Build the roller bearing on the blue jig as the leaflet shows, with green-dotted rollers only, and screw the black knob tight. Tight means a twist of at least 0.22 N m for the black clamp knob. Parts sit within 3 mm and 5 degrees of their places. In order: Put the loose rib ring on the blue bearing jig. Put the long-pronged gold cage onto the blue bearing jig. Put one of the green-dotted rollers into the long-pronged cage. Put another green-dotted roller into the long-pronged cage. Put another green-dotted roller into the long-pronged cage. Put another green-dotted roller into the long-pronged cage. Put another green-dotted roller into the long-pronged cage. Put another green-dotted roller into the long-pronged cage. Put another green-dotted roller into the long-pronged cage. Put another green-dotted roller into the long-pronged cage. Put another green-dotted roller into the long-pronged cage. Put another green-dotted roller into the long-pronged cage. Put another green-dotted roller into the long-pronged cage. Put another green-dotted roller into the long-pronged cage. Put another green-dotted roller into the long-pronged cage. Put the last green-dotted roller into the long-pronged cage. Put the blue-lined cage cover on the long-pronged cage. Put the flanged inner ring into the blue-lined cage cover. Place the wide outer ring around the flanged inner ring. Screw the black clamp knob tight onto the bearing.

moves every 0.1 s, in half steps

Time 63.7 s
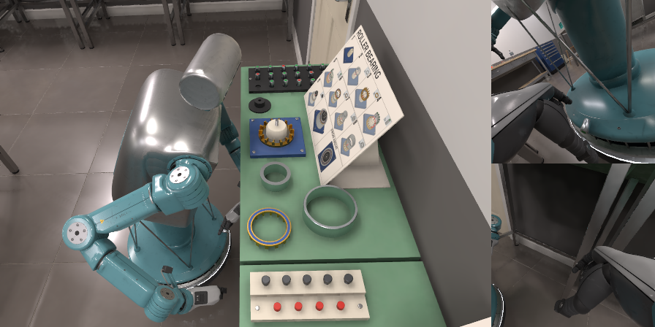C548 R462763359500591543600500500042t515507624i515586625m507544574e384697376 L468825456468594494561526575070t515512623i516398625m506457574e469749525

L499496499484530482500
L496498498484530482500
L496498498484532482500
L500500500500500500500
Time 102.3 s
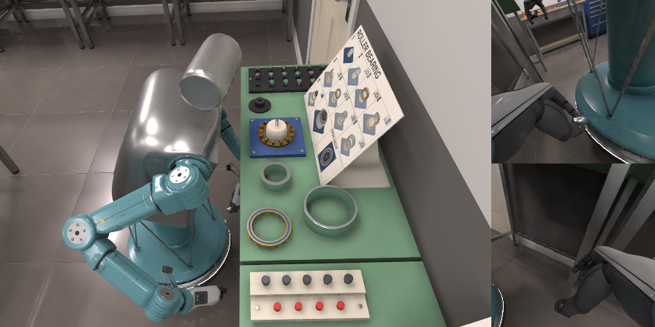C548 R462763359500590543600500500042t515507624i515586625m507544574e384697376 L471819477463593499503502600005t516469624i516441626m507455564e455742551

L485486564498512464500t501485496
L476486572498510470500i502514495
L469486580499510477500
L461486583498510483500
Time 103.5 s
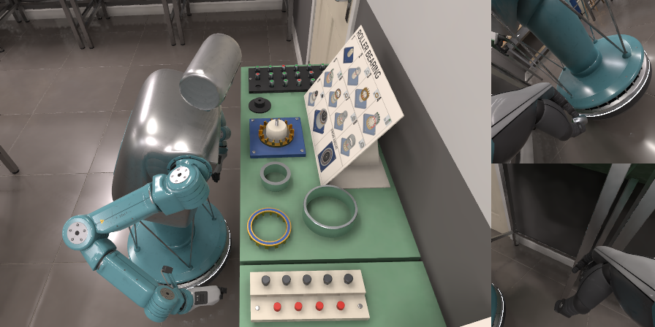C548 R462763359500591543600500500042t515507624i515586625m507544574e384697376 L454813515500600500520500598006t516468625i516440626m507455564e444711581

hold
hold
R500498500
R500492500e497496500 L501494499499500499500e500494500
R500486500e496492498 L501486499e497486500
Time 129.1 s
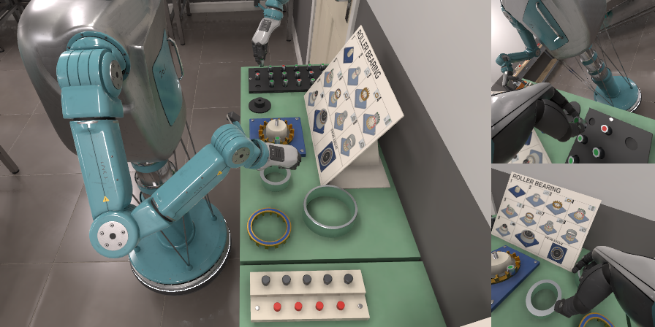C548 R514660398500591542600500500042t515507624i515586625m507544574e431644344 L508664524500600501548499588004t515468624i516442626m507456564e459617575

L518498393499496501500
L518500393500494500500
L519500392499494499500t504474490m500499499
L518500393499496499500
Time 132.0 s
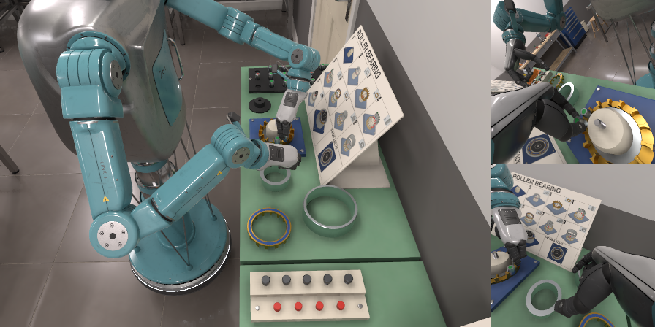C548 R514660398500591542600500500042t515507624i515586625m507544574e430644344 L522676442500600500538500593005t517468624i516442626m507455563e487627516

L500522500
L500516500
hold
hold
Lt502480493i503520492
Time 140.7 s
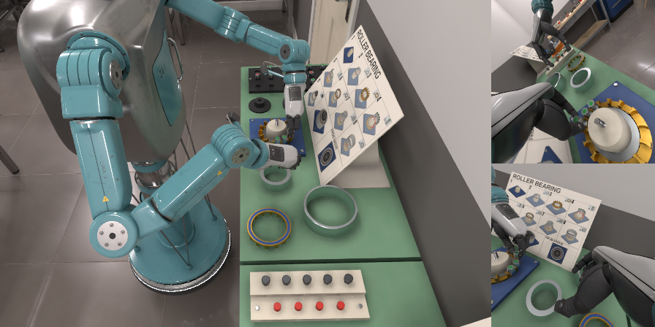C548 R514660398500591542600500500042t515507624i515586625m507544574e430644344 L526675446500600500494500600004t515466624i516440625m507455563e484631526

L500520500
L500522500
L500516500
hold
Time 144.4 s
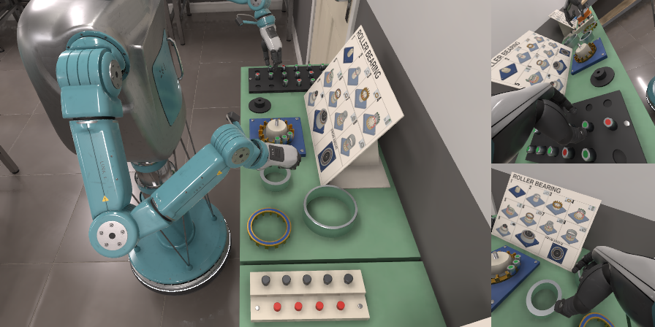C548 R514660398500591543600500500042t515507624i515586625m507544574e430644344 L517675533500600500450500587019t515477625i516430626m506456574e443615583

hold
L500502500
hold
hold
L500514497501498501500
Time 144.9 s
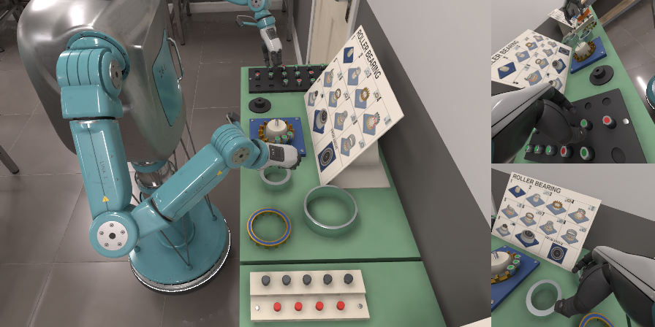C548 R514660398500591542600500500042t515507624i515586625m507544574e430644344 L517676533500600500450500587019t515477625i516430626m506456574e443616582

L500528497
L500534497
L500530500
L500518500
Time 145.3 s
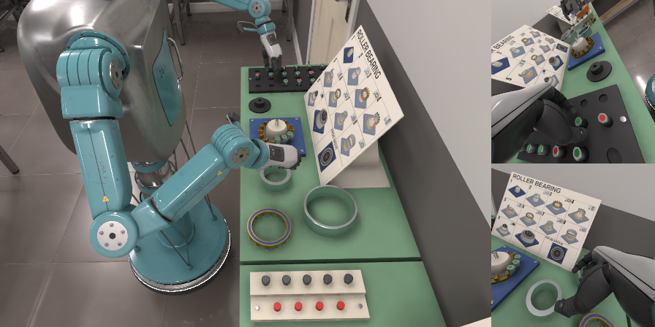C548 R514660398500591542600500500042t515507624i515586625m507544574e430644344 L517682533499600500450499586019t515477625i516430626m506456574e443619581

hold
hold
L500500500t500496500i499503500
Lt500494500i499505500
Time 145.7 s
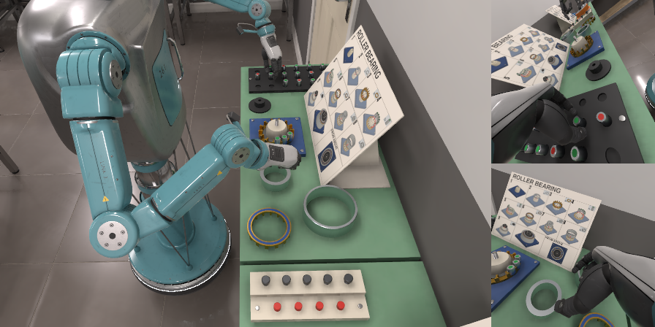C548 R514660398500591542600500500042t515507624i515586625m507544574e430644344 L517683533499600500450499586016t515475625i515432626m506456574e443619581

Lt500494500i500506500
Lt500494500i501506500
Lt500495500i501506500
Lt500495500i500506500
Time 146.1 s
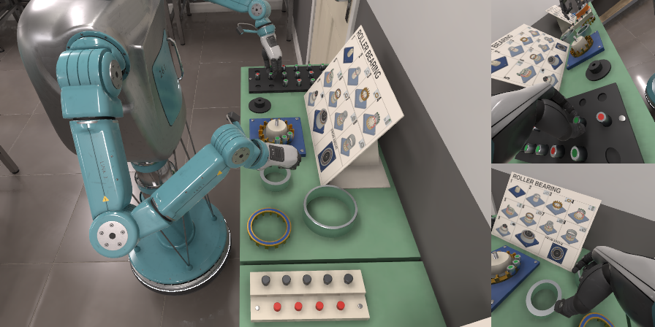C548 R514660398500591542600500500042t515507624i515586625m507544574e430644344 L517683533499600500450499586006t515469625i516438626m506456574e443619581

Lt500499500i500503500
Lt501490497i502510497m500500499
Lt502480493i504519492m500500497
Lt503473489i505525488
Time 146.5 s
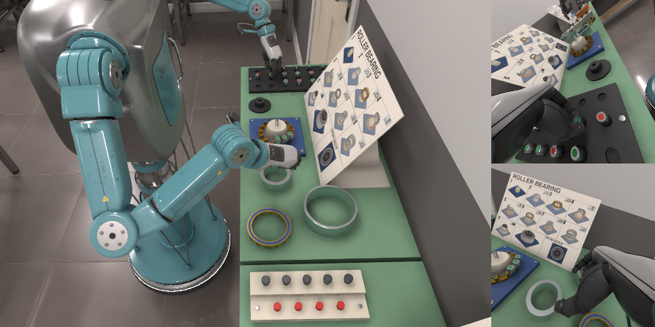C548 R514660398500591542600500500042t515507624i515586625m507544574e430644344 L517683533499600500450499586004t515467624i517440626m506456572e443619581

L500496500m500500497
L501474499t503474489i504525489m500500497
L502450493m500500497
L505436466m500500497
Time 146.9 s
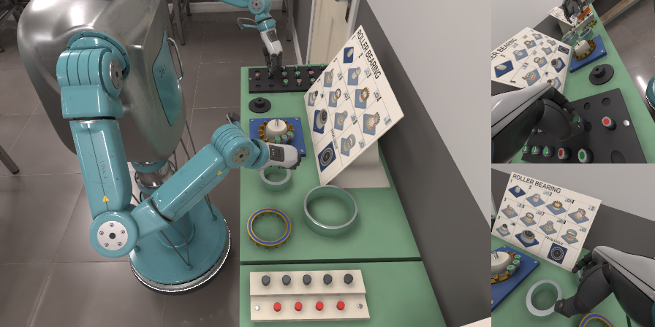C548 R514660398500591542600500500042t515507624i515586625m507544574e430644344 L517676531499600501450499586003t514466624i518440626m507456568e443617582

L510438438e527492495
L514458410t504475490i502526488m500500497
L516484395
L517498386t506475490m500500497
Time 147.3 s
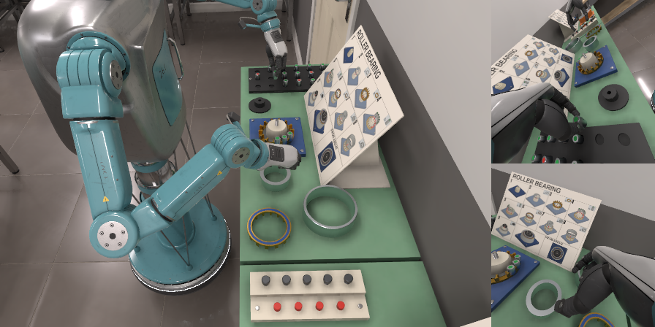C548 R514660398500591542600500500042t515507624i515586625m507544574e431644344 L520669512499600501450499586002t513465624i519440626m507456565e451619578

L517498386499502499500
L517498386
L517500386t508475490i502526488m500499499
L517500386
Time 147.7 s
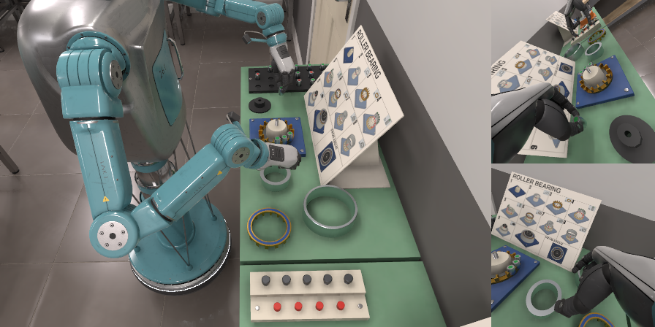C548 R514660398500591542600500500042t515507624i515586625m507544574e431644344 L524669489499600500450500587003t514466624i516440625m507455563e464628564

L517498386
L516500388
L516500388
L518498388t501474490i505525489
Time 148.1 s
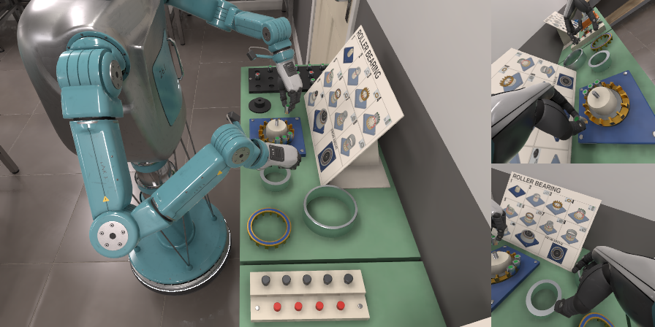C548 R514660398500591542600500500042t515507624i515586625m507544574e431644344 L527669465499600500450499587004t518466624i516440625m507455563e475633547

L516500395
L510514424
L505526458
L501522483500502500500
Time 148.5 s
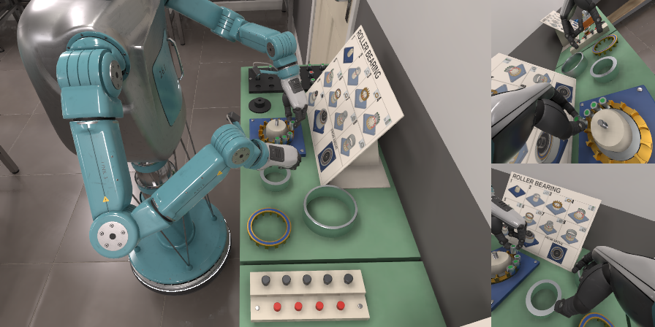C548 R514660398500591542600500500042t515507624i515586625m507544574e431644344 L529673451499600501451499587004t518466624i516440625m507455563e480634533

hold
hold
L501500501
hold
Lt500475490i505526489
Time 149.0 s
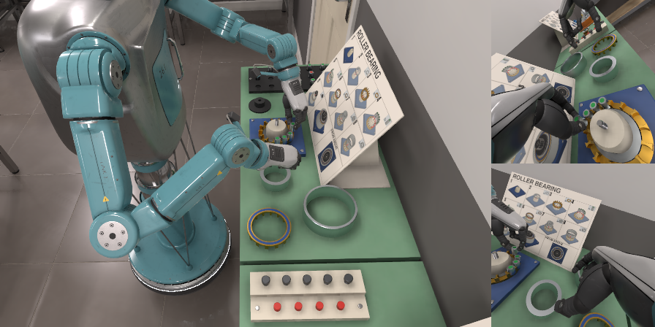C548 R514660398500591542600500500042t515507624i515586625m507544574e430644344 L529673451499600500451499587004t518466624i516440625m507455563e480635532

L500500500
hold
hold
L501504501
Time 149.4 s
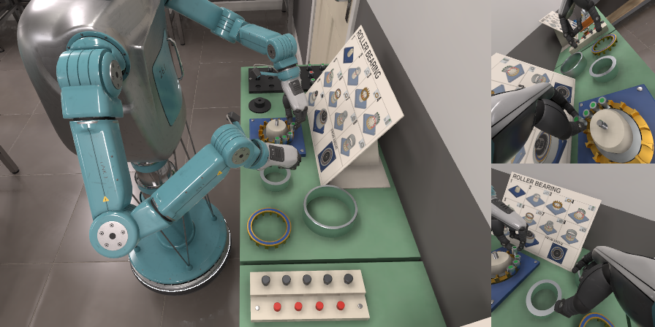C548 R514660398500591542600500500042t515507624i515586625m507544574e430644344 L529673451499600500451499587004t516466624i515440626m507455563e480635532

L501508501
L501512501
L501516501
L500520500
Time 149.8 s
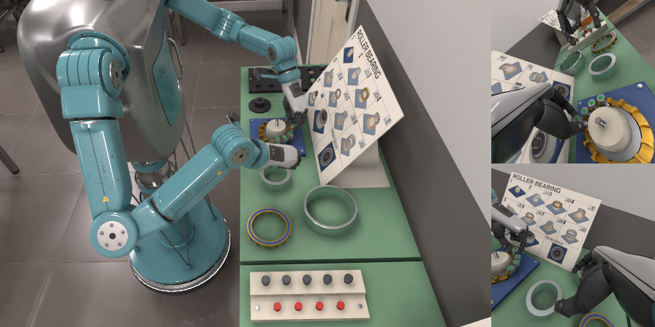C548 R514660398500591542600500500042t515507624i515586625m507544574e430644344 L529676451499600500451499587004t516466624i515440626m507455563e479635532

L500522500
L500516500
hold
hold
Lt501481493i504521492
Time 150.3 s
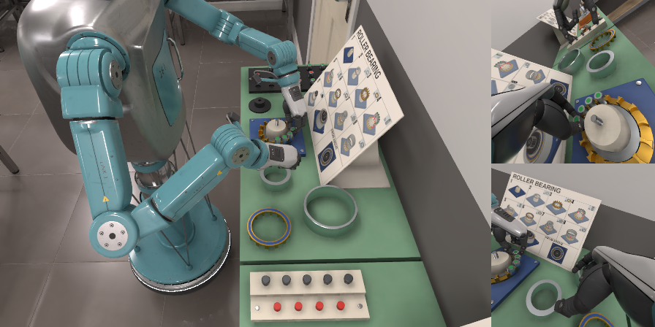C548 R514660398500591542600499500042t515507624i515586625m507544574e430644344 L529678451499600500451499587004t516466624i515440626m507455563e479636531

Lt500493498i501507498
Lt500501500i499500500
Lt500501500i499499500
Lt500502500i499498500
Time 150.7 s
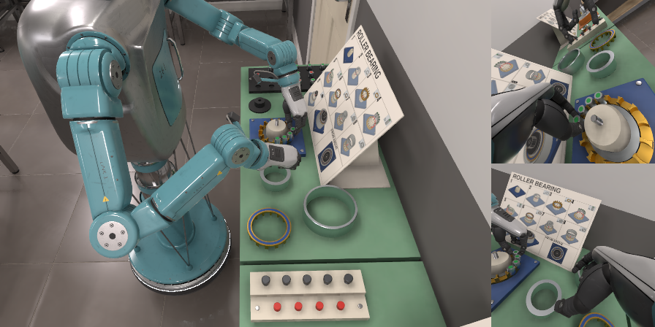C548 R514660398500591542600500500042t515507624i515586625m507544574e430644344 L529678451499600500451499587007t516468625i515438626m507455563e479636531

Lt500502500
Lt500505499i500495499m500500502
Lt500504500
Li500497500m500501507
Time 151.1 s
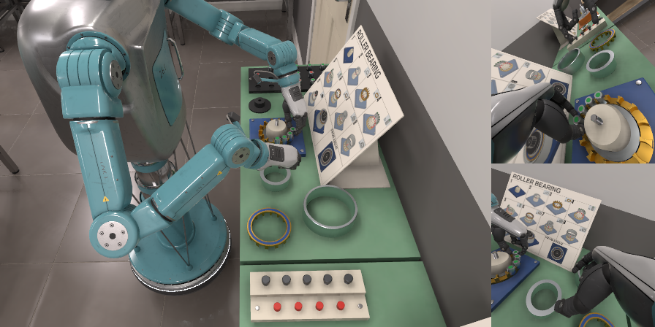C548 R514660398500591542600500500042t515507624i515586625m507544574e430644344 L529679451499600501451499587013t516472624i515434625m507455564e479636531

Lt500501500m500501504
L500498500m500501506
L499482501t499501500m500500505
L498466510t499503500i500498499m499500505
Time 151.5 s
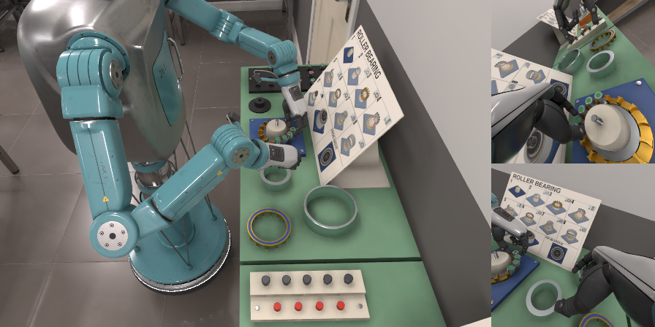C548 R514660398500591542600500500042t515507624i515586625m507544574e430644344 L529677451499600500451499587013t515473624i515433626m507457571e479636532

L496470538500496500500t500504500i500497499
L491484569500490500500t500503500i500497500m500500501
L487496594500486500500
L485500607500486500500
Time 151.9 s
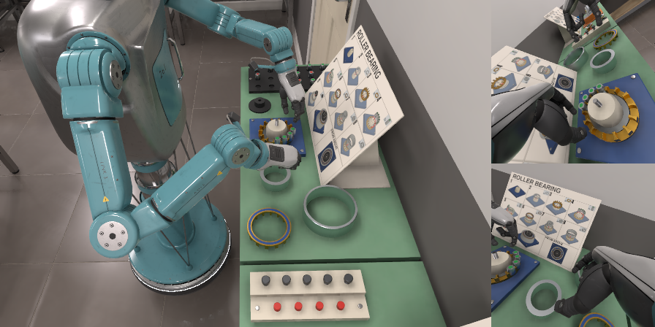C548 R514660398500590543600500500042t515507624i515586625m507544574e430644344 L528673464500600500446500584018t515476624i515429625m506457574e475635543

L485502610500486500500e452484591
L485500610500486500500
L485500610500484500500
L483500611501484501500
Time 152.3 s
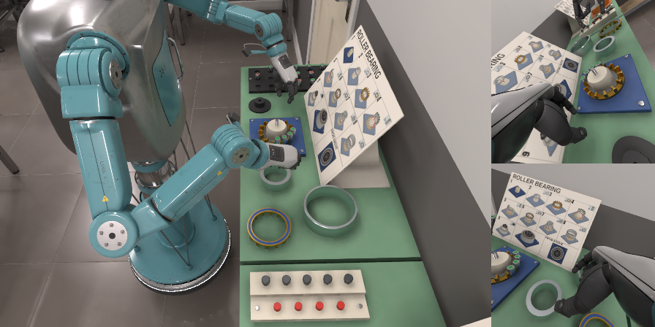C548 R514660398500590543600499500042t515507624i515586625m507544574e430644344 L525673487500600500437500578019t515477624i515429625m506457574e464631561

L484500612501484501500
L486500611500486500500
L486502611500486500500
L485500610500484500500
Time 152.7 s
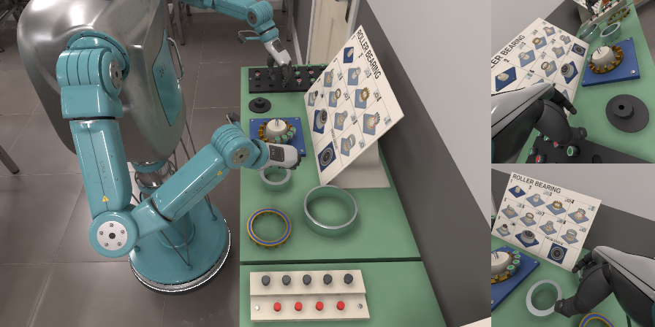C548 R514660398500590543600499500042t515507624i515586625m507544574e430644344 L522673510500600500429500571019t515477624i515429625m506457574e451624575

L485500610500484500500
L485500610500484500500
L486500611500486500500
L486502605500486500500
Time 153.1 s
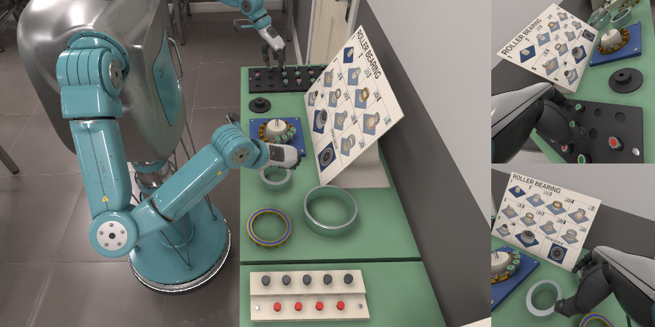C548 R514660398500590543600499500042t515507624i515586625m507544574e430644344 L518673533501600500422501562019t515477624i515429625m506457574e439612585

L489512579501490501500
L493520546
L497516521500498500500
L499508508
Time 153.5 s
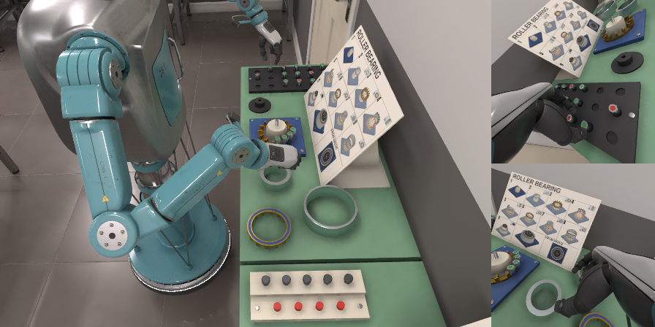C548 R514660398500591543600500500042t515507624i515586625m507544574e430644344 L517676545500600500419500559019t515477624i515429625m506457574e435607587

hold
hold
hold
L501514499
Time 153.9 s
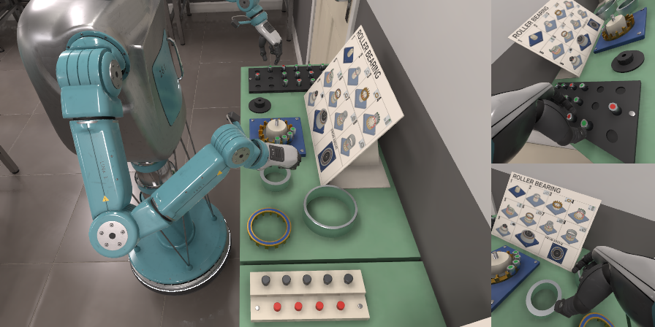C548 R514660398500591542600500500042t515507624i515586625m507544574e430644344 L517676545501600500419500558019t515477624i515429625m506457574e435607587

L501528499501502501500
L501534499
L501530499
L499518499
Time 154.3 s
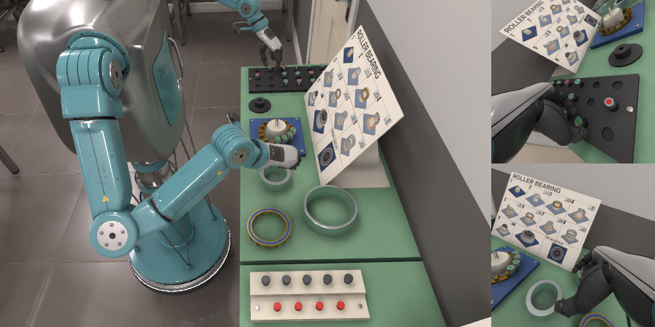C548 R514660398500591542600500500042t515507624i515586625m507544574e430644344 L517683545500600501419499559019t515477624i515429625m506457574e436611586

hold
hold
Lt500497500i500503500
Lt500495500i500505500
Lt500495500i500505500
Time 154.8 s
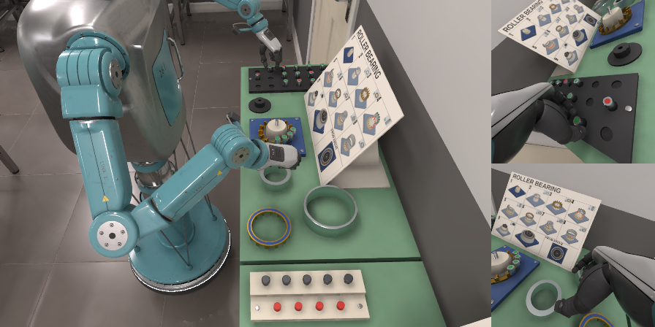C548 R514660398500591542600500500042t515507624i515586625m507544574e430644344 L517683545500600501419499559014t515473624i515433626m507457574e436611586

Lt500496500i500505500
Lt500496500i500505500
Lt500496500i500506500
Lt500496500i500506500
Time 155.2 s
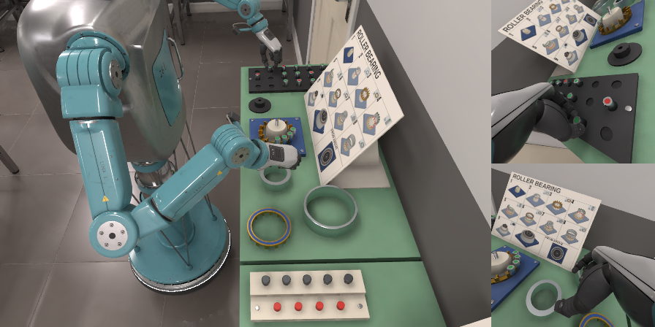C548 R514660398500591542600500500042t515507624i515586625m507544574e430644344 L517683545500600501419499559007t515469624i515438626m507457574e436611586

Lt500501500
Lt501492498i502510497m500500499
Lt502481493i504518492m500500497
L500498500t503473490i505523489
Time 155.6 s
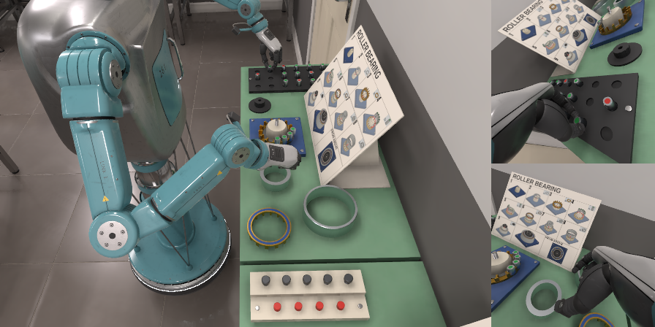C548 R514660398500591542600500500042t515507624i515586625m507544574e430644344 L517683545500600501419499559004t515468624i517441625m507456572e436611586

L500478500m500500497
L500454494i505523490m500500497
L505436472m500500497
L509434444m500500497
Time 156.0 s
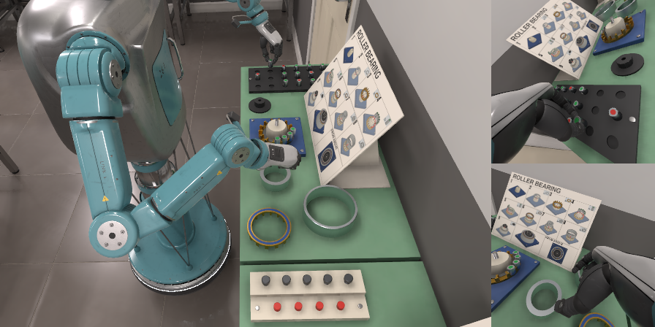C548 R514660398500591542600499500042t515507624i515586625m507544574e430644344 L518673541500600501419499559004t515468624i516441625m507456568e436608587

L512456417
L513482400m500500497
L515496393
L518498391m500500497e558558457
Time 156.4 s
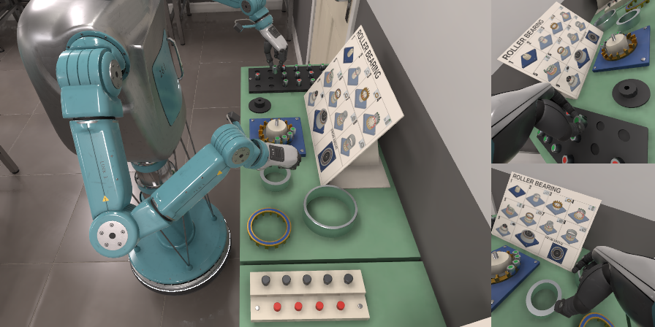C548 R514660398500591542600500500042t515507624i515586625m507544574e430644344 L520669521500600501419499559004t515468624i516441625m507456565e444617582

L515500390497498500500
L515500390
L515500390m500499498
L515500390
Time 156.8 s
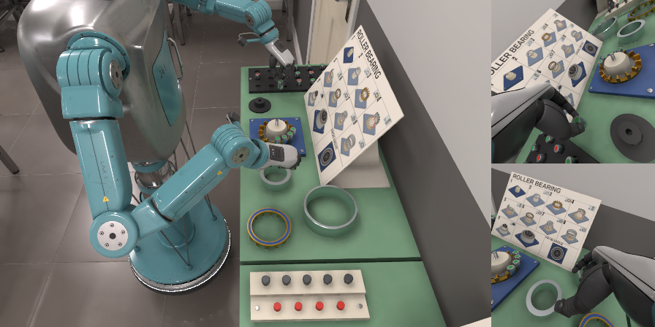C548 R514660398500591542600500500042t515507624i515586625m507544574e431644344 L524669498499600500419500558004t515468624i516441625m507455563e457628570

L515500393
L515498393
L514498392
L514500392
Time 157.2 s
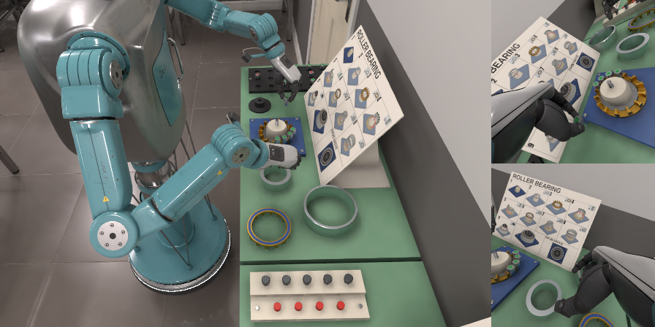C548 R514660398500591542600500500042t515507624i515586625m507544574e431644344 L527669475499600500419500558004t515468624i516441625m507455562e468636552

L515500393
L515502399
L509514428
L504524462
